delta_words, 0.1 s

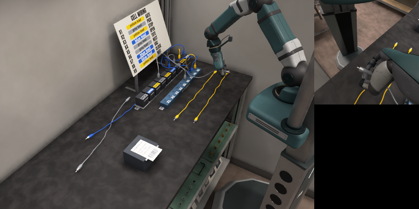R 374 896 1374, 49 85 21, -21 35 -91, 2, tips 18 34 105, 19 58 108, 6 45 63. Base. Camera 1027, 0 63 77, 100 0 0

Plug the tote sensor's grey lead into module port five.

R left 7 up 58 away 1 tipaway 13 cw 5 tipleft 6 close 2t502513494i502487492m500500500
